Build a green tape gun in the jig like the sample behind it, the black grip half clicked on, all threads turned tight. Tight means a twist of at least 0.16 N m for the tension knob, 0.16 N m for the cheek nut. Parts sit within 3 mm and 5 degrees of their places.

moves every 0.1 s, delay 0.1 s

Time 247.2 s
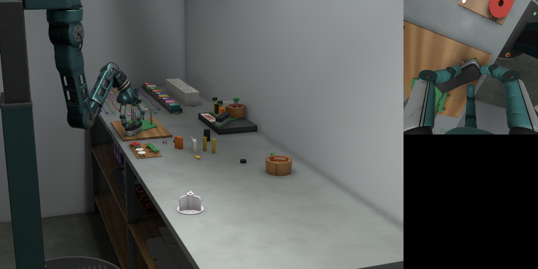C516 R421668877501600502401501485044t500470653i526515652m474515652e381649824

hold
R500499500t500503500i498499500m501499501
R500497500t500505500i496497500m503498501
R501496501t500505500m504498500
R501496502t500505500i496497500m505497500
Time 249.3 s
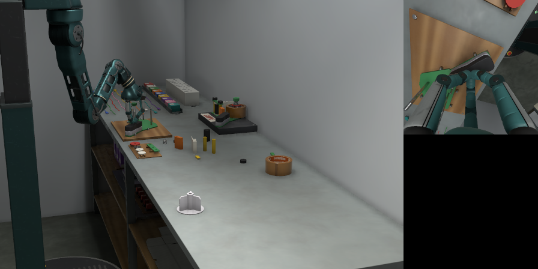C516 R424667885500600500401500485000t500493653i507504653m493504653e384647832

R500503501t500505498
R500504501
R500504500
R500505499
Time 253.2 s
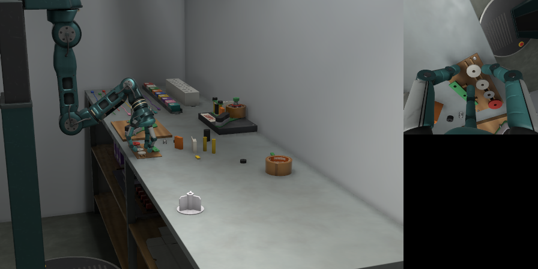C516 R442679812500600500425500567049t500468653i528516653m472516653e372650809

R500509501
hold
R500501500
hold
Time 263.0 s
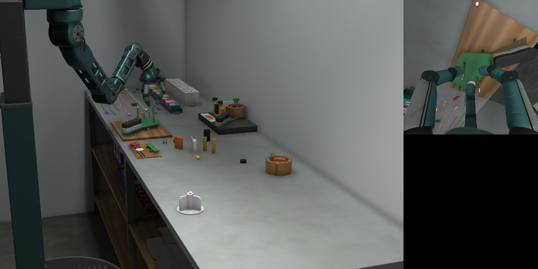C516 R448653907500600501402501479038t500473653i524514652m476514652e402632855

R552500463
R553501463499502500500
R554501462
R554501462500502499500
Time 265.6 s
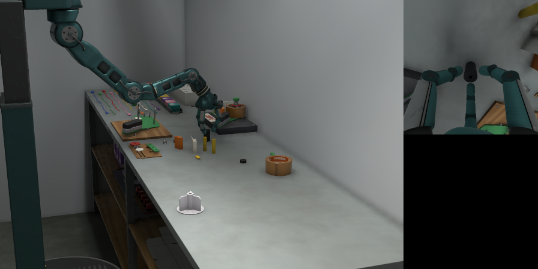C516 R505674867500600500401500486038t500473653i524514652m476514652e428626836

hold
hold
hold
Rt500506500i496498500m504498500
hold
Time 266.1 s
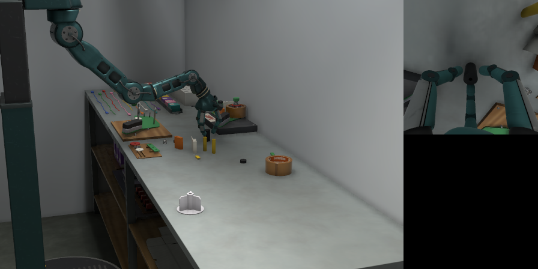C516 R505675867500600500401500486036t500475653i523513652m477513652e428626836

Rt500506500i496498500m504497500
Rt500506500i496498500m504497500
Rt500506500i496498500m504497500
Rt500506500i496498500m504497500
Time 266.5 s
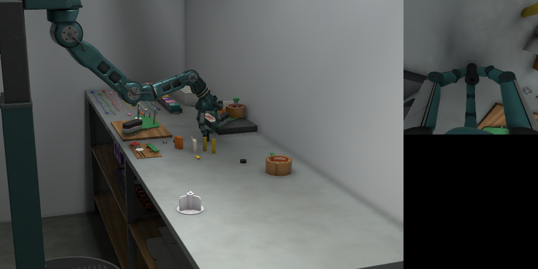C516 R505675867500600500401500486024t500482653i519511653m482511653e428626836

Rt500503498i497498498m504498498
Rt500506496i491495495m509495495
Rt500510494i486492493m514492492
Rt500511495
hold
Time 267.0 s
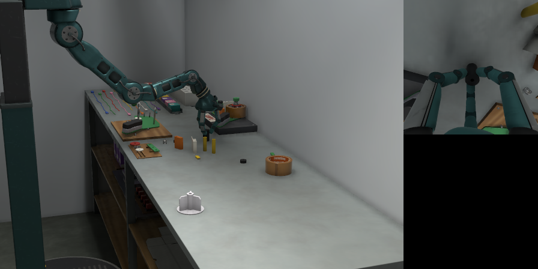C516 R505675867500600500401500486021t500483652i518510652m483510652e428626836

hold
R500495500i487492493
R500490502
R497490509
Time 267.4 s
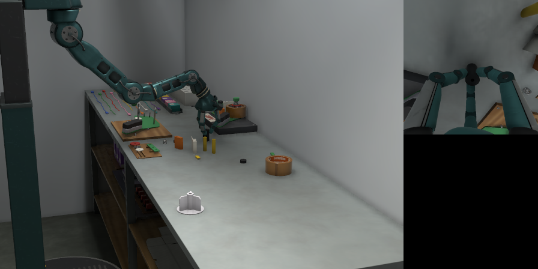C516 R505674867500600500401500486021t500484652i518510652m483510652e429625836

R492493518
R485493532500498500500
R479491543
R473489550499498500500
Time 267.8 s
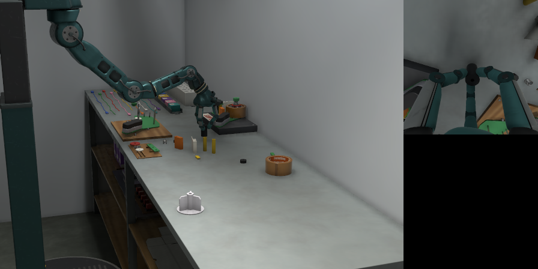C516 R500670877500600500401500484021t500484652i518510652m483510652e426624842

R468488552500497500500
R463487551500497501500
R460488548500497501500
R457487545500497500500
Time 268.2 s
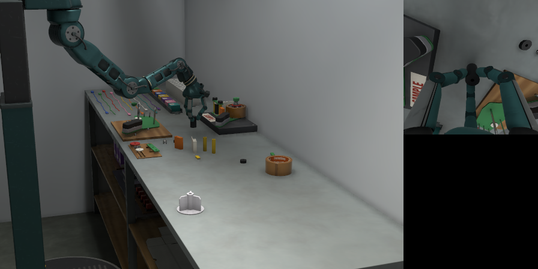C516 R486665898500600500402500481021t500484652i518510652m483510652e420623853

R453487542500497500500
R450487539500497500500
R448487535500497501500
R445487529500497501500
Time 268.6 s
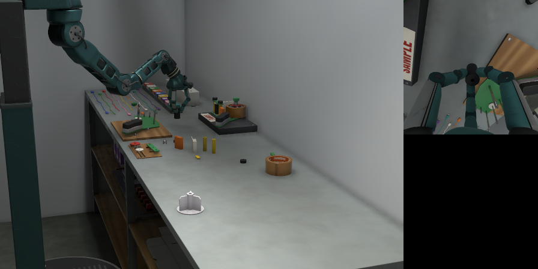C516 R466660915500600500403500476021t500484652i518510652m483510652e410623861

R443487525500497501500
R441487521500497500500
R441486517500497500500
R442487511500497501500
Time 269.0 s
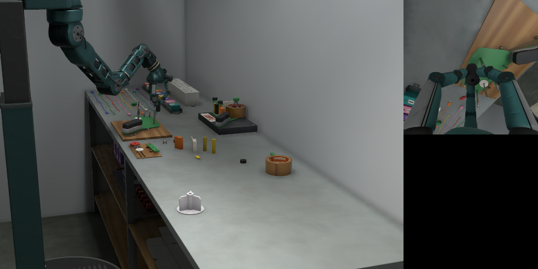C516 R442654925501600500404501472021t500484652i518510652m483510652e398625866

R447489507500497501500
R460495503
R474499501500499501500
R487503500
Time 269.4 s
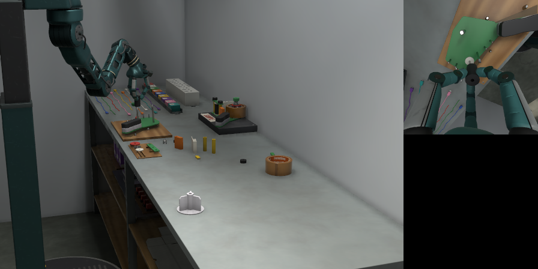C516 R422651927500600500405500469021t500484652i518510652m483510652e390627866

R495504500
R498504500m513494493
Rm513494493
R500501500m513494493
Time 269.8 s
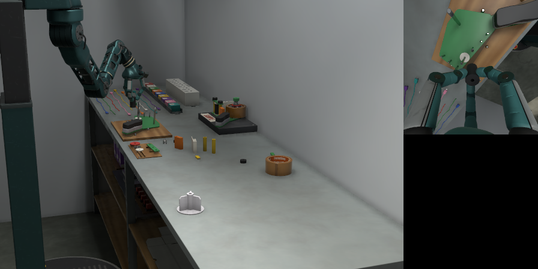C516 R419652927499600500405499469021t500484652i518510652m483510652e389627866

Ri486493493m513494493
Rm513494494
Rm513494494
Rm513494494
Rm513494494
Rm513494494
Rm514494494
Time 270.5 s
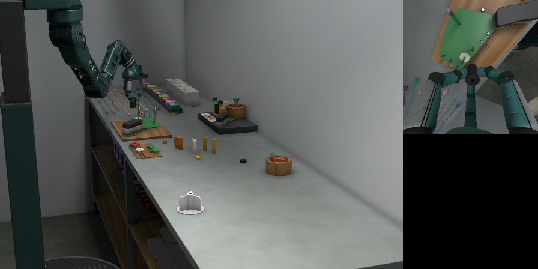C516 R420653927499600500405499469021t500484652i518510652m483510652e389627866

Rm514494494
R500501500499500499500m514494494
R501502499m514494493
R501503499m514494493
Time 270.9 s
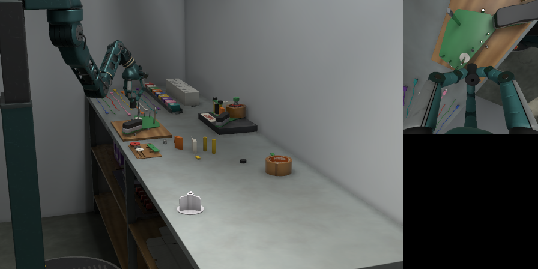C516 R420653927500600499405500469021t500484652i518510652m483510652e389627866

R501504499m514494493
R500505500m514494494
R500506500m514494494
R500509500m514494494
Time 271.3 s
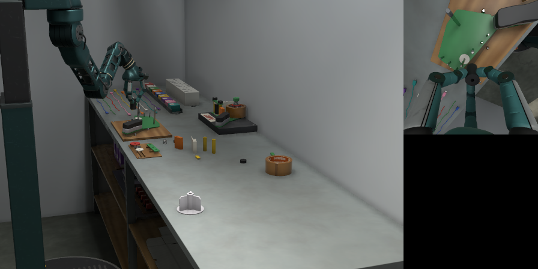C516 R420655927500600499405500469021t500484652i518510652m483510652e388628865

R500513500i486493493m514494493
R500520499t500509496i486493493m514494493
R500526499i486493493m514494493
R500526500i486493493m514495493
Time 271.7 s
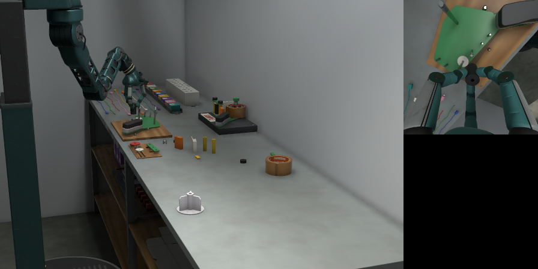C516 R420663927500600499405500469021t500484652i518510652m483510652e388630863

R500522500i486493493m514495493
R500515500i486493493m514495494
R500509500i486493493m514495494
Ri486493493m514495494
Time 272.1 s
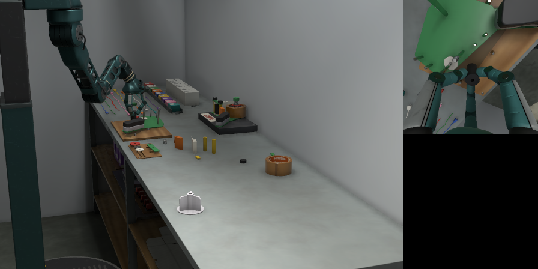C516 R420670927500600499405500469021t500484652i518510652m483510652e387632861

Ri486493493m514495493
Ri486493493m514495493
Ri486493493m514495493
Rt500507497i489494495m511496495
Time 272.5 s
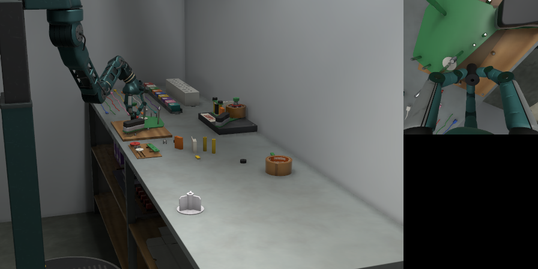C516 R420670927500600499405500469021t500484652i518510652m483510652e387632861

Rt500502499i496498499m504499499
Rt500499500i501500500m499500500
Rt500499500i501501500
Rt500498500i501501500m499501500
Rt500498500i502501500m498501500
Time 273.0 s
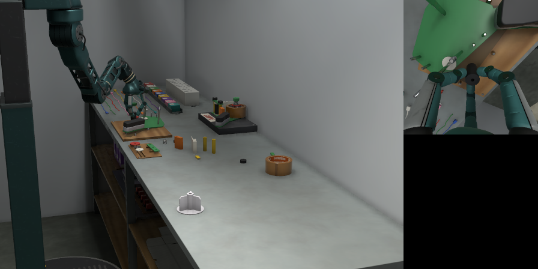C516 R420670927500600499405500469025t500482653i520511653m482511652e387632861

Rt500493500i504502500m496503500
Rt500492500
Rt500492500i502501500m498501500
Ri499500500
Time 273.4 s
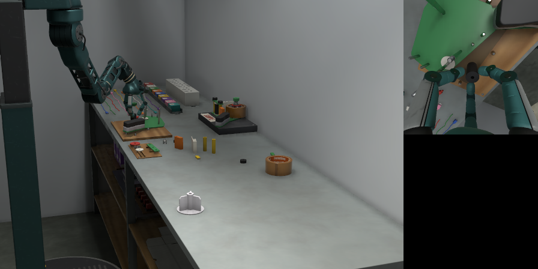C516 R420670927500600499405500469035t500475652i523513653m478513652e387632861

Rt500497500
hold
Rt500500499
Rt500501500
hold
Rt500501501
R500496500t500502500e500496500
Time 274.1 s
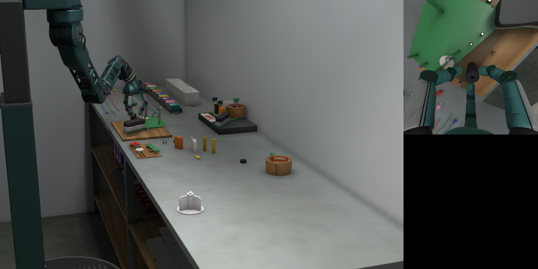C516 R420670927500600499405500469036t500472652i522513652m478513652e387632861

R500489500e500488500
R500481500e500481500
R500475500e500477501
R500472500e500477502
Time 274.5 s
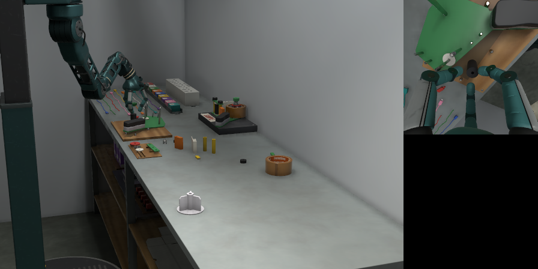C516 R420663927500600499405500469035t500474652i522513652m478513652e387625861

R500475500e500478501
R500479500e499479500
R500480500e499479500
R500480499e499479500
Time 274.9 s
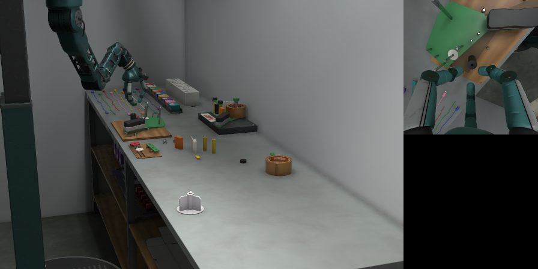C516 R420653927500600499405500469035t500474652i522513652m478513652e387616861

R500479499e499479500
R500480500e500479500
R500484500e499480499
R500492500e499487499
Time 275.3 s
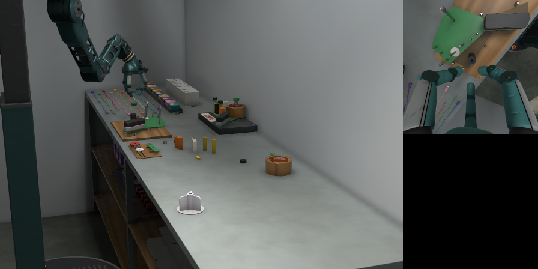C516 R420645927500600499405500469035t500474652i522513652m478513652e387607861

hold
hold
hold
hold
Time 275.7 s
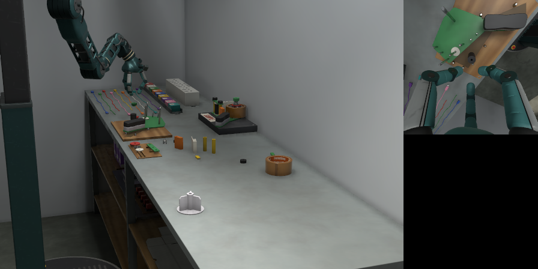C516 R420645927500600499405500469035t500474652i522513652m478513652e387606861

R502502492500502500500t500499500i502501500m498501500
R503505481500505500500t500494500i506504500m494504500
R506509466500510500500
R508511455500513500500
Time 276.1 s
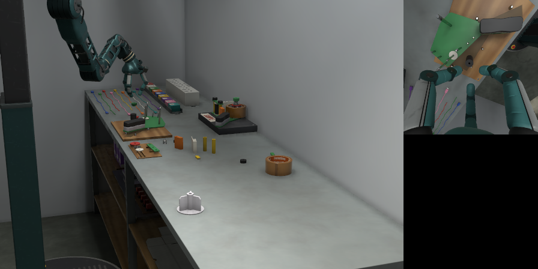C516 R421647920500600500403500476045t500469652i527515653m473515652e387610855

R510514446500515500500
R510516442500517500500t500499500
R510517440499518500500
R510517440499517500500
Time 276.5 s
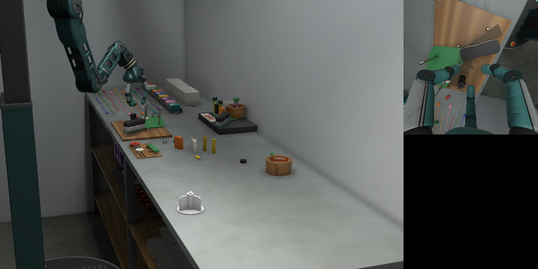C516 R426653896500600500400500499049t500467652i528516653m472516653e385619838

R511516440499517500500
R511516440500517500500
R511517440500518500500
R510517440499518500500
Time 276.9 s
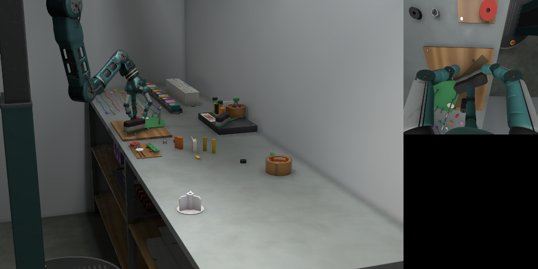C516 R430660871500600501403500524049t500467652i528516653m472516653e381623821

R510516440499517500500
R510516440499517499500
R511516441499517499500
R510517441499517500500
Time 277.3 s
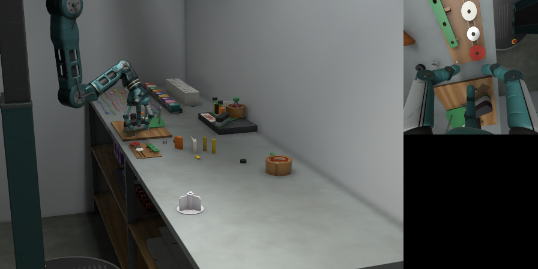C516 R435667846500600500412500548049t500467652i528516653m472516653e374625809

R510516445500516500500
R509515451500514499500
R506513465499510499500
R504511479499506499500
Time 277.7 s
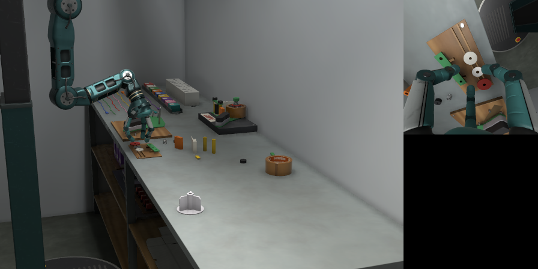C516 R438673826500600501424499565049t500467652i528516653m472516653e367624806

R502508491499503500500
R501506497
R501503500
R501502500
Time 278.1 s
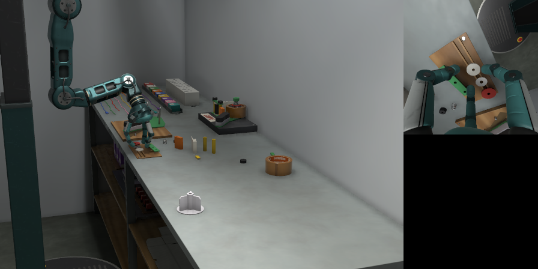C516 R439676823500600500426500567049t500467652i528516653m472516653e367624806

hold
hold
R500500500
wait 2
R499507500
R499513500
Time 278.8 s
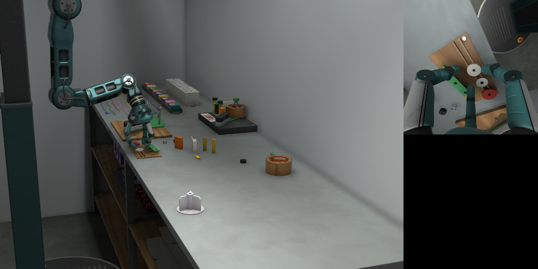C516 R439676823500600500425500567049t500467652i528516653m472516653e367624806

R499513500
R500509500
hold
hold
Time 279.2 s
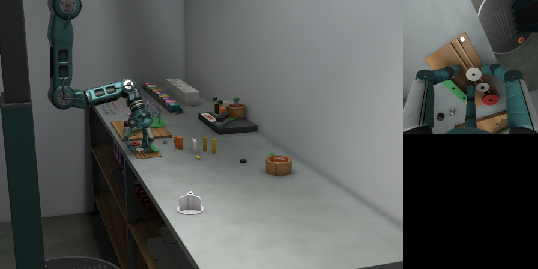C516 R439681823500600500425500567049t500467652i528516653m472516653e367624805

hold
R500500500t500505500i495497500m504497500
hold
Rt500505500m504497500
Rt500505500i495497500m505497500
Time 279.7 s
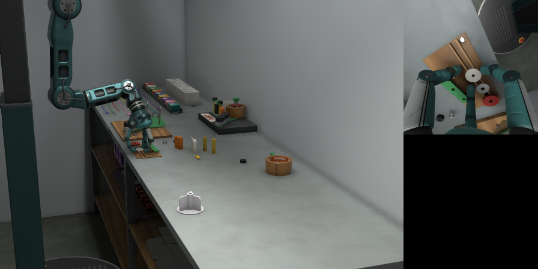C516 R439681823500600500425500567041t500471652i524514653m475514653e367624805

Rt500505500
Rt500505500i495497500m505497500
Rt500505500i495497500m505497500
Rt500505500i495497500m505497500
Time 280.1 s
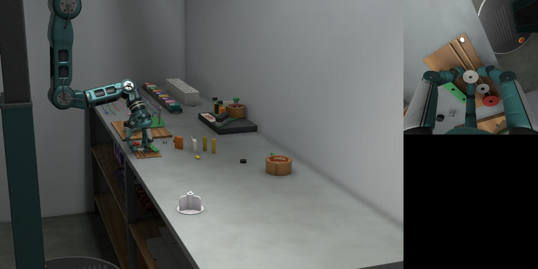C516 R439681823500600500425500567029t500477652i520511653m480512653e367624805

Rt500502499i497498498m503498498
Rt500505497i491495495m508495495
Rt500509496i487492493m513492493
Rt500511495i486492493m514492493
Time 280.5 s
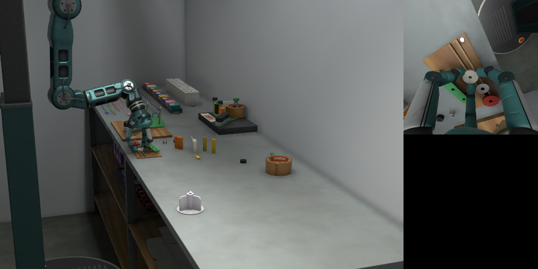C516 R439681823500600500425500567026t500479652i518511652m482511652e366624805

hold
hold
R501494500
R501489501
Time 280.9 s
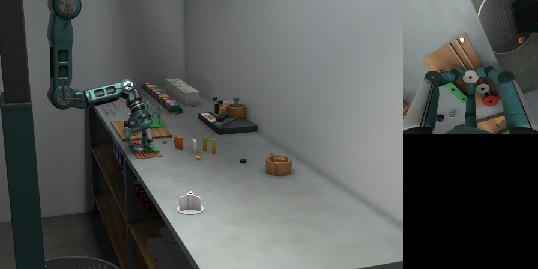C516 R439680823500600500425500567025t500479652i518510652m482511652e367624805

R500484503500499500500
R498480507500498500500
R495476522500494500500
R493475537500490500500
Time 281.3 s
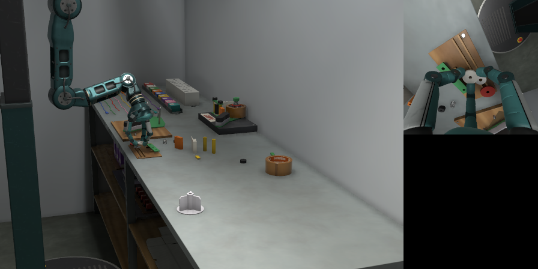C516 R438672827500600500423500564025t500479652i518510652m482511652e368624806

R491480551500487500500
R490486559500485500500
R488490563500484500500
R488492563500483501500
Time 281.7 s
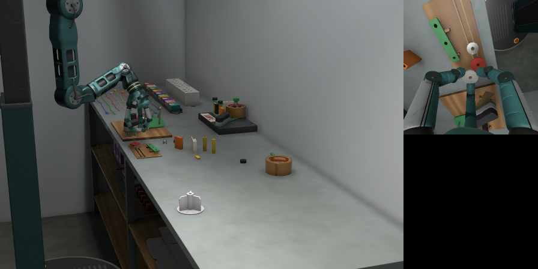C516 R434665850501600499411502546025t500479652i518510652m482511652e375625811

R488493563500483501500
R489493563500484500500
R489492563501484500500
R489492563501484500500
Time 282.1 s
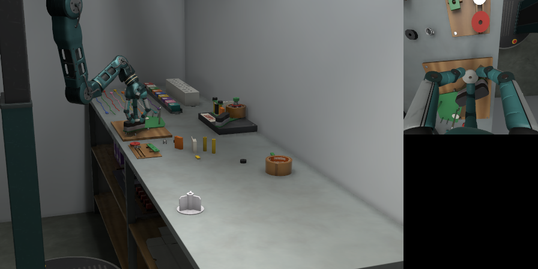C516 R429662877502600499403502524025t500479652i518510652m482511652e382623825

R488492563501483500500
R489492562501483500500
R489492562501484500500
R489492562500484500500
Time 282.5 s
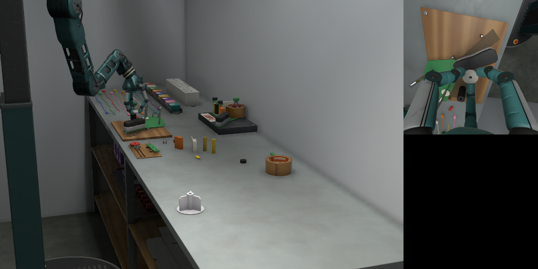C516 R424659903502600499400502500025t500479652i518510652m482511652e385617842

R489494559500484500500
R490498553501486500500
R493505538501490500500
R496509522501494500500
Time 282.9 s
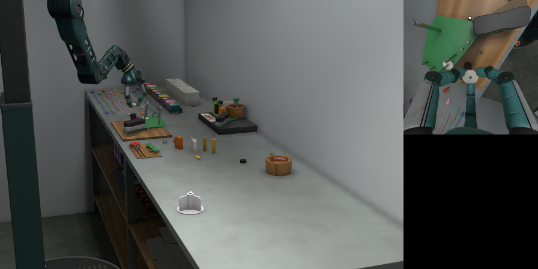C516 R419658925502600499402502480025t500479652i518510652m482511652e386609858

R499509509
R500507503
R500504500501500500500
R500502499
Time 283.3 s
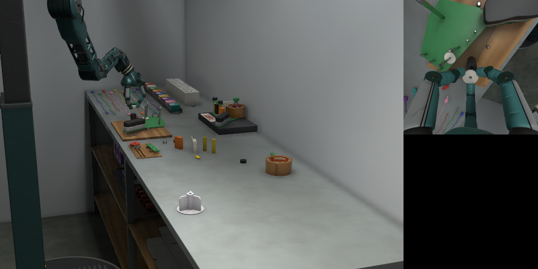C516 R419661927502600500402502478025t500479652i518510652m482511652e386608859

hold
hold
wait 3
R501502500
R501503501499500501500
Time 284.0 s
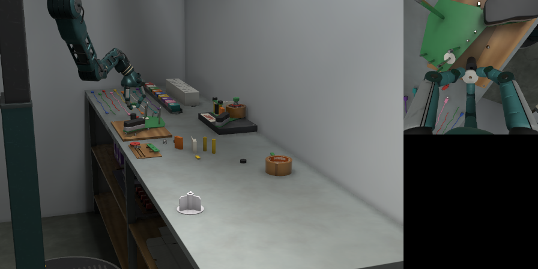C516 R419662927502600500402502478025t500479652i518510652m482511652e386608859

R501503501
R501503501499500501500
R501504500
R501504500
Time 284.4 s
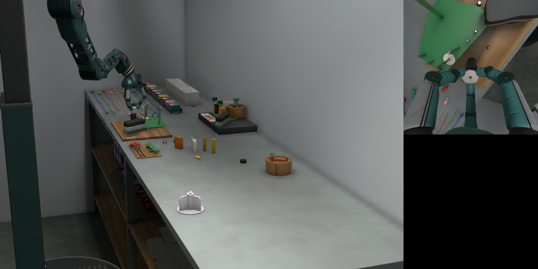C516 R419663927501600499402500478025t500479652i518510652m482511652e386607860

R500506500
R500506500
R500506500
R500505500
